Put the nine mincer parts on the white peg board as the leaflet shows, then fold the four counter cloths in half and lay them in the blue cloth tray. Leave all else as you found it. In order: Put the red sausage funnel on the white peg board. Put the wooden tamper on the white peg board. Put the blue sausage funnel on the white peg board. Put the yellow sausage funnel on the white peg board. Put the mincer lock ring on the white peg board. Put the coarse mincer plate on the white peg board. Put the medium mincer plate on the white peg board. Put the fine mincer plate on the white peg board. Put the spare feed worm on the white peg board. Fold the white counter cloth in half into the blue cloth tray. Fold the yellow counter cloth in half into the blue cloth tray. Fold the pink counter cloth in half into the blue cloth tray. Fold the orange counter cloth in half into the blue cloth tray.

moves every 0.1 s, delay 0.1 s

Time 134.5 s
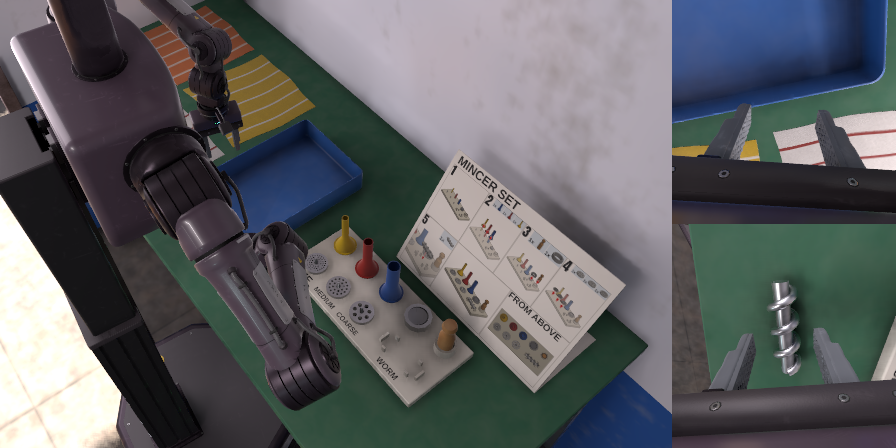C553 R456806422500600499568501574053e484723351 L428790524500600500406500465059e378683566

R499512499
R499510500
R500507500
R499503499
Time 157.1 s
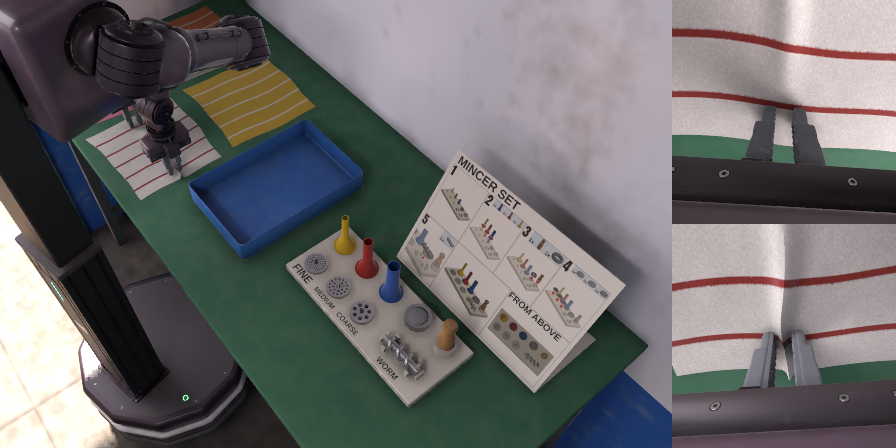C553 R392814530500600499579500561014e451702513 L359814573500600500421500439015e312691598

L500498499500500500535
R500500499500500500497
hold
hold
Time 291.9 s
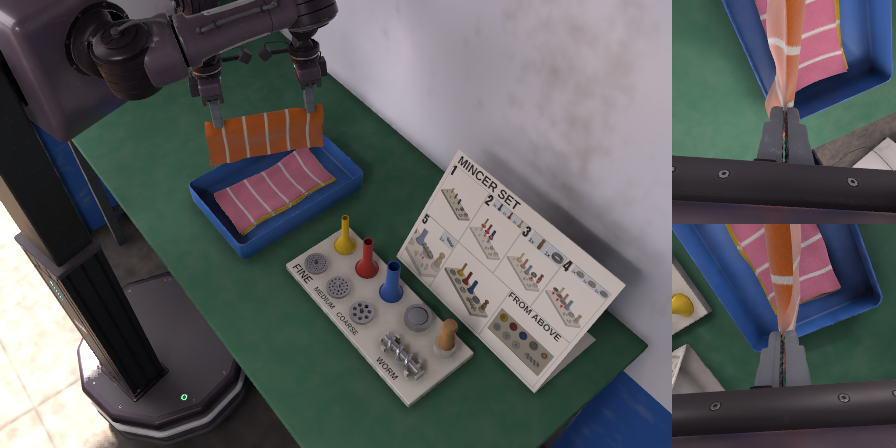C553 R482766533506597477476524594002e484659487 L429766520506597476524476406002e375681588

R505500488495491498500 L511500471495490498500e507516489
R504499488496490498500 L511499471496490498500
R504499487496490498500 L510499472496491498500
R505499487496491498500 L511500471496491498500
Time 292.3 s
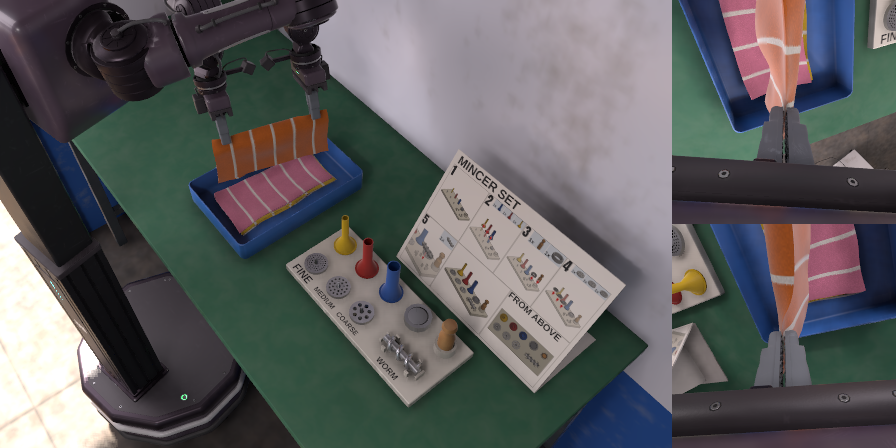C553 R485766528512595471463531588002e483658487 L435766507512595471537469412002e379687582

R504499487496491498500 L512500471496490498500
R504499488496491498500 L512499472496490497500
R504499488496491498500 L512499473496491497500e505514485
R503500488496491498500 L511499475496492498500e503519483
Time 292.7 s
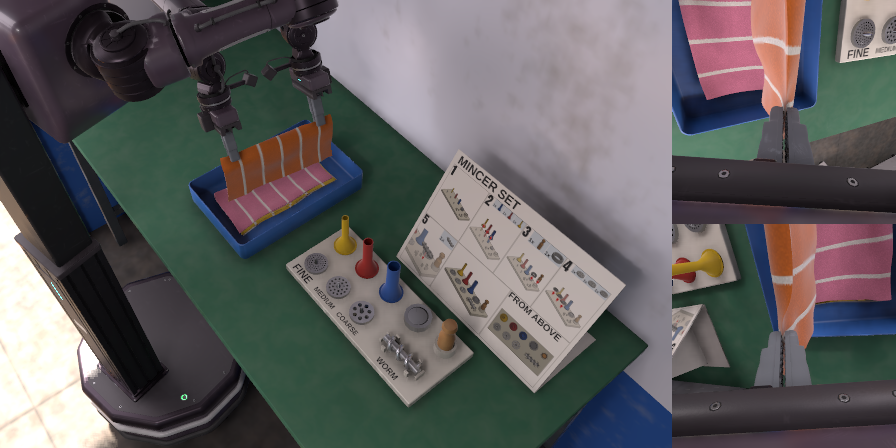C553 R487766522519593468453537580002e483657487 L441766495519593468548463420002e383692576

R502499490497492498500 L509500479497493498500e501521484
R501499492498494498500 L507499484498494498500e500518487
R500499494499496498500 L504499488499496498500e499513490
R499499497499498499500 L501499494499498499500
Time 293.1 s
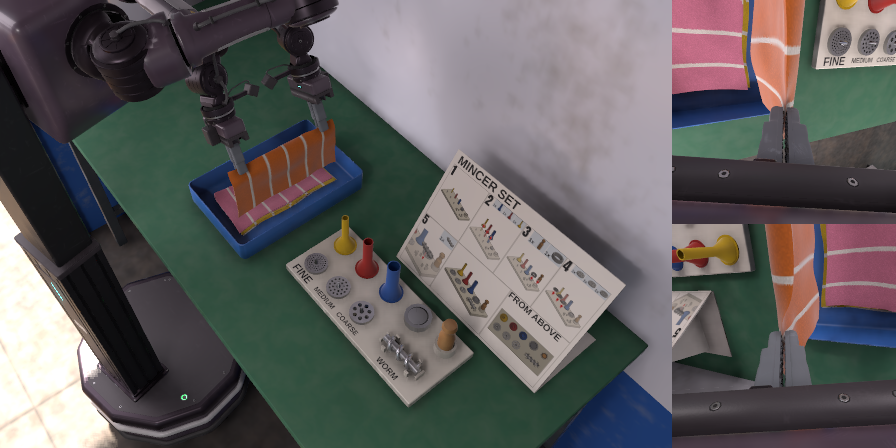C553 R489766518525591467446542573002e483656486 L446766486525591466554458427002e384700569

L500499499
hold
hold
hold
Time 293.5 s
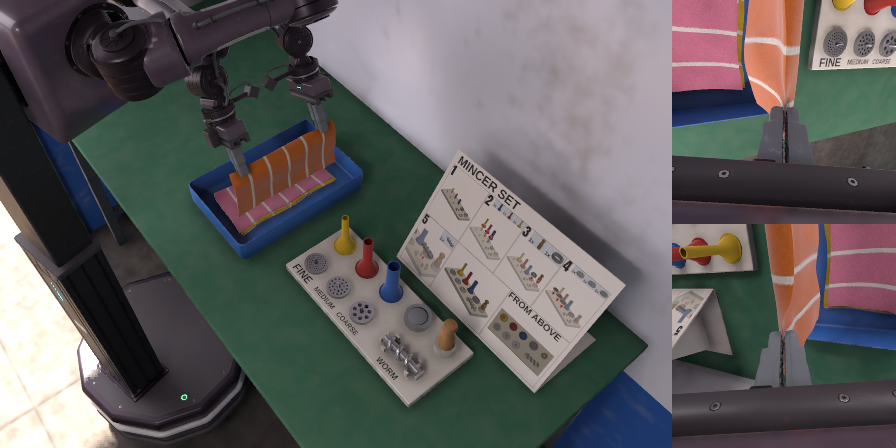C553 R489766518526591466445542572002e483656487 L446766485525591466555458428002e384702567

hold
L497500500
R498498500
hold
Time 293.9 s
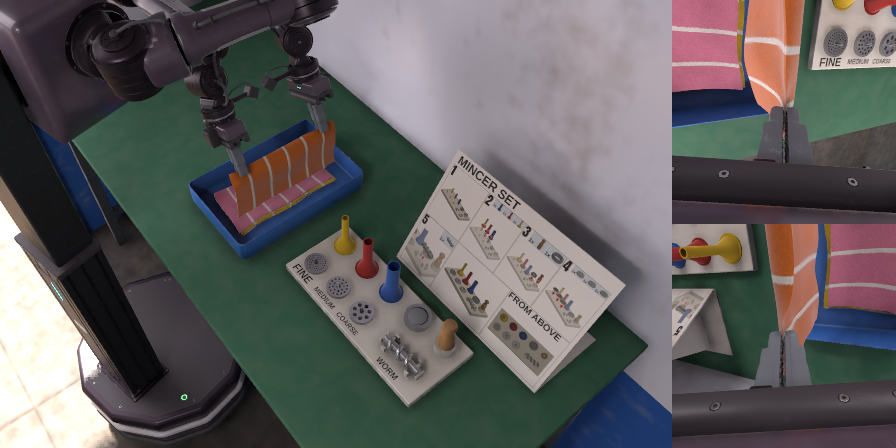C553 R489766518526591466445542572002e483656487 L446766485525591466555458428002e383702568

hold
hold
hold
hold
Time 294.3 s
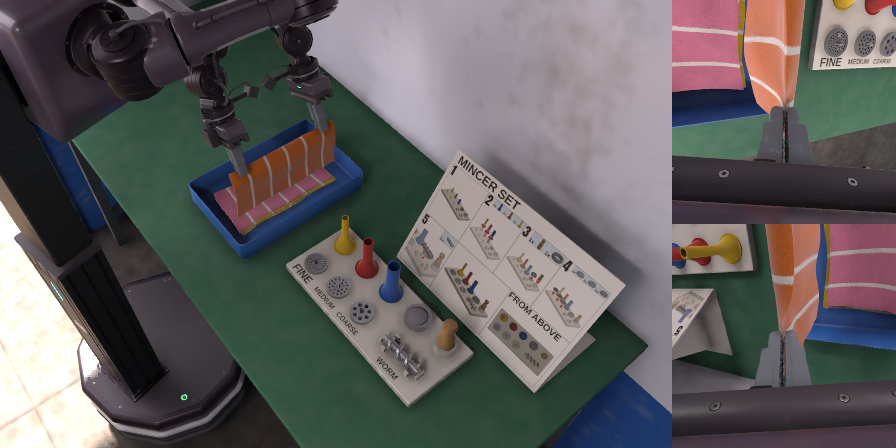C553 R489766518526591466445542572002e483656487 L446766485525591466555458428002e383702568

hold
hold
hold
hold
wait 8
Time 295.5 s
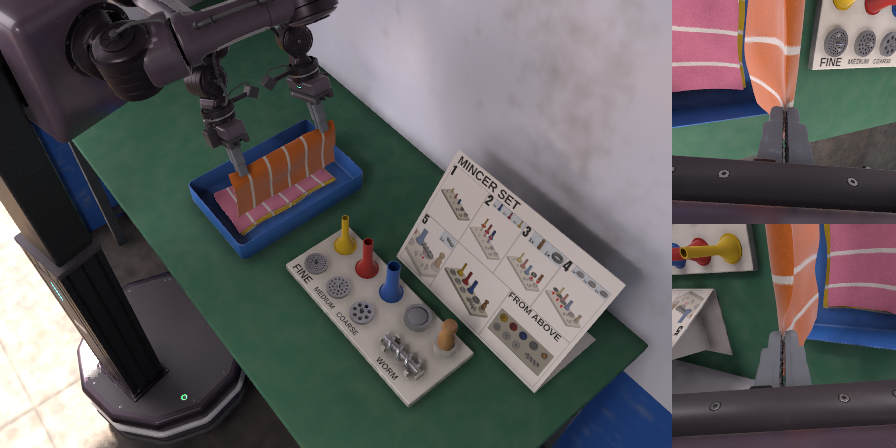C553 R489766518526591466445542572002e483656487 L446766485525591466555458428002e383702568

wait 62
R499502499 L499502499
R499506499 L499505499e497508496
R500509498 L500509498e495512495
R500511498 L500512498e495512494
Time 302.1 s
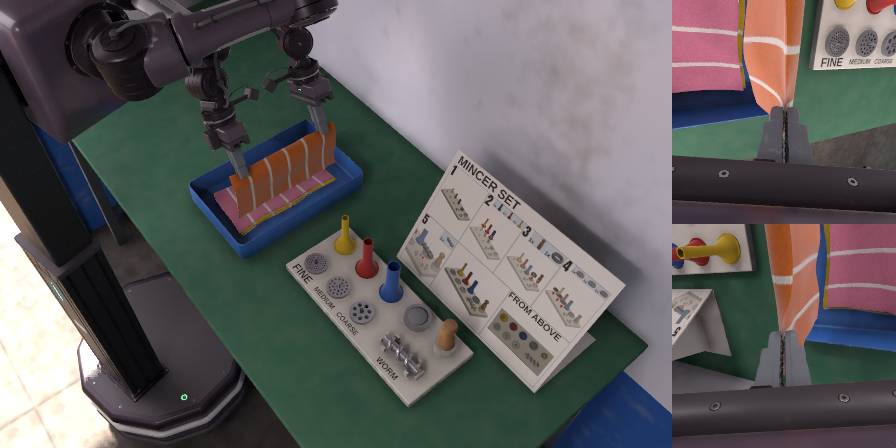C553 R489768518526591466445542572002e483657487 L446768485525591466555458428002e383704567

R500513498 L501514498e494514493
R500515498 L501515498e493516492
R499516499 L498516500e493513495
R498515503 L497515502
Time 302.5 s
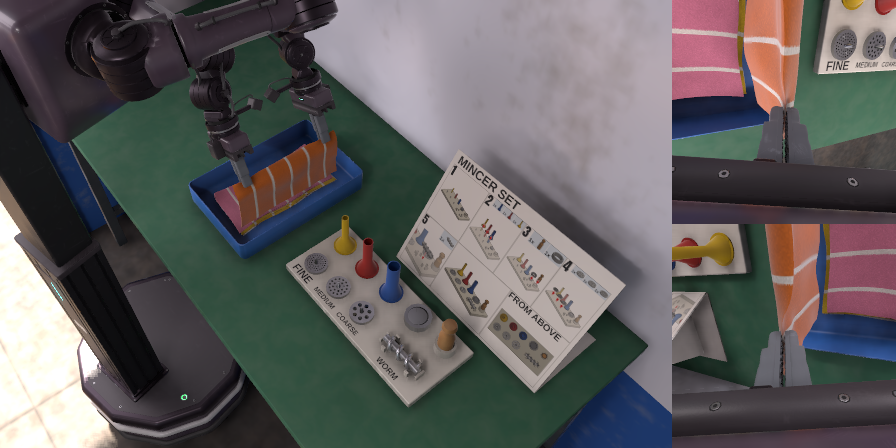C553 R490775517526591466445543572002e483661488 L447775484525591466555458428002e380710564

R495514505 L495514505
R493513507 L493514507
R491513509 L492513508
R491512509 L491512509
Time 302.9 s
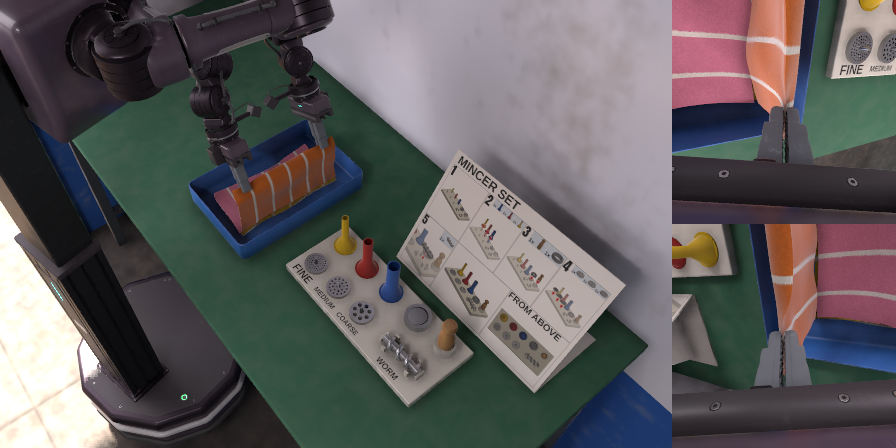C553 R488782519526591466445543572002e482666492 L445782487525591466555458428002e377713564

R492512509 L491512509
R492512509 L492512509
R492511509 L492512509
R491511509e494515506 L491511510
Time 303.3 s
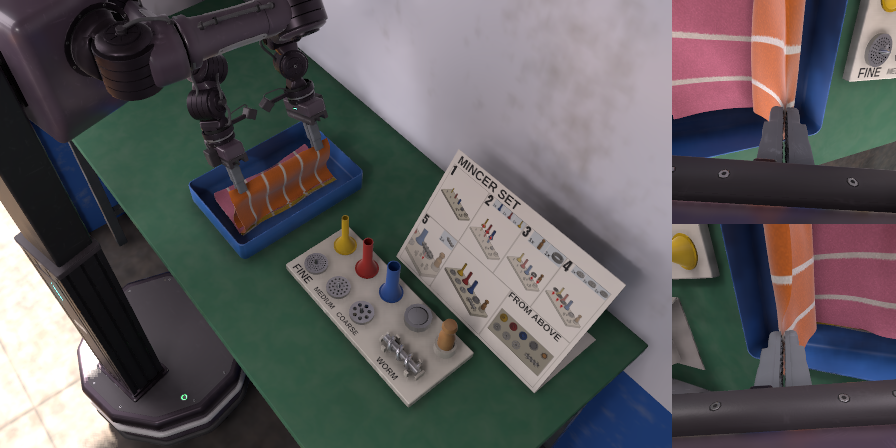C553 R485787523526591466445542572002e479671497 L442787491525591466555458428002e373715567

R491511509 L491511510
R491511509 L491511509
R491510510 L491512510
R491510510 L491511510e493500508
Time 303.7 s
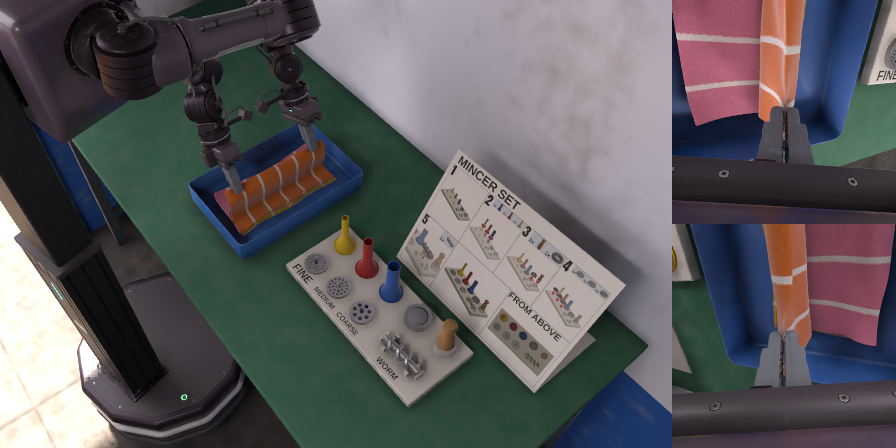C553 R481793528526591466445542572002e476677501 L439793495525591466555458428002e368716570

R491511510 L491511510e494499508
R491511509 L492511510
R492510510 L491511510
R491511510 L491511509
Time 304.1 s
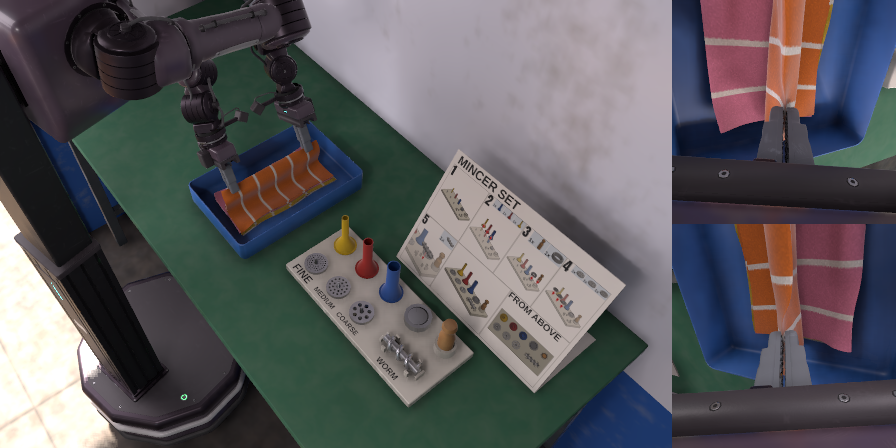C553 R478798532526591466445543572002e471682505 L435798500525591466555458428002e365717573

R491511510 L491511510
R491511509 L492511510
R492509508501500500500 L492510509
R493508507 L493508507
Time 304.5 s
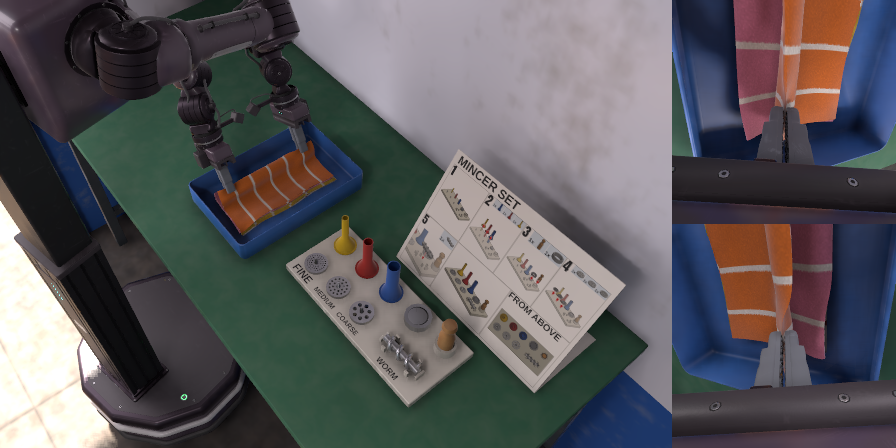C553 R475803537526591466445542572002e465687509 L432803504525591466555458428002e360718575

R495506506 L495507505
R496504503 L496505504
R498501501 L497502502
hold
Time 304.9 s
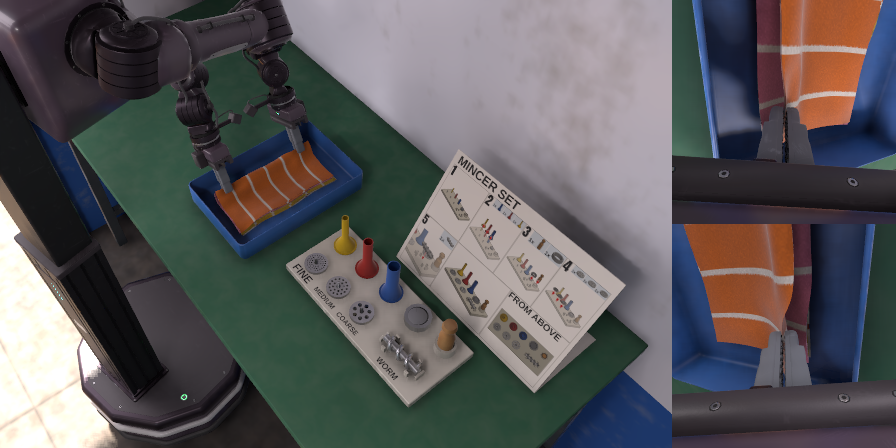C553 R473806539526591467445542572002e462690511 L430806507525591466555458428002e358718576

hold
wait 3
R500499499 L500499500
hold
hold
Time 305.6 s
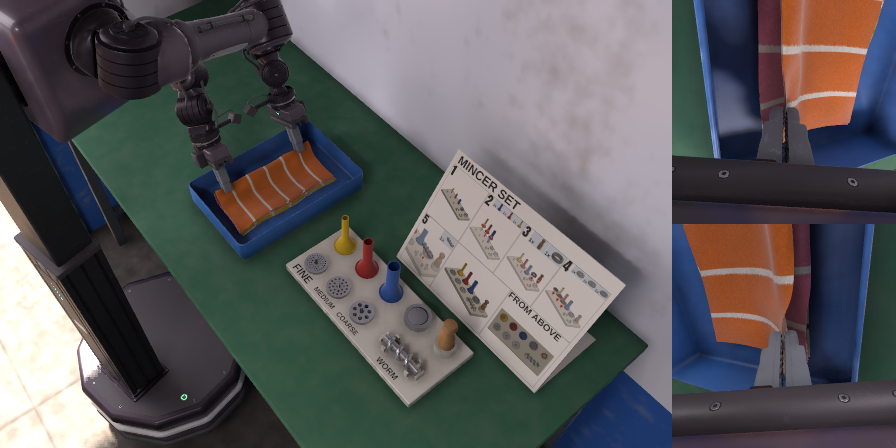C553 R473806539526591467445542572002e462690511 L430806507525591466555458428002e358718576

hold
hold
R499499499500500500516 L499500499500500500516
hold
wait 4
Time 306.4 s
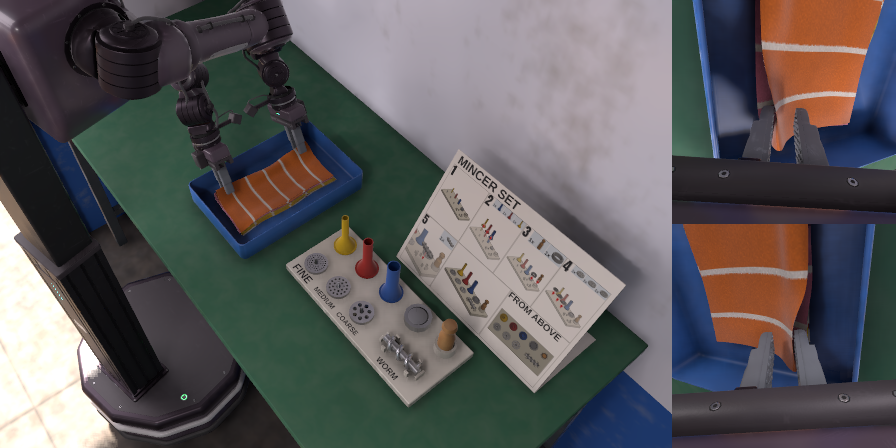C553 R473806539525591467445542572018e462690511 L430806507525591466555458428018e358718576

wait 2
R498496501 L498496501
R497491502 L497492502
R496487504 L496488504e499493508
R495485505 L495485505
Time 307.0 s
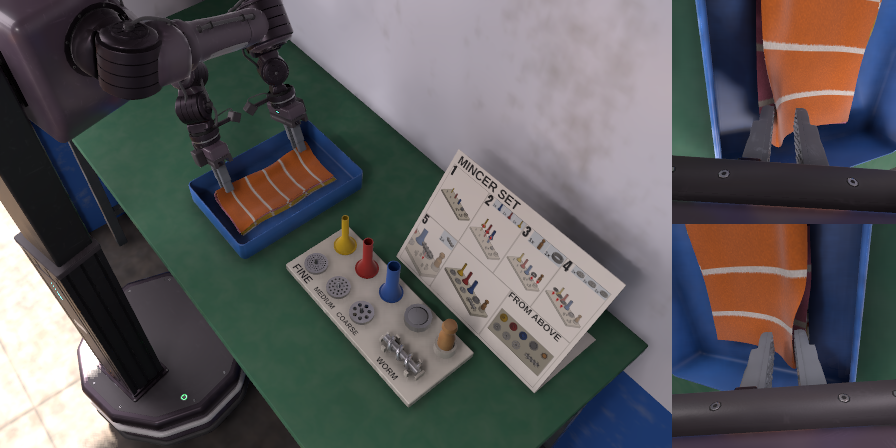C553 R473804540526591467445542572018e462689511 L430804507525591466555458428018e357718577

R494482505 L495481506
R494479506 L494480507501500500500
R494479507 L493480508
R494480507500501500511 L492480509501501500511
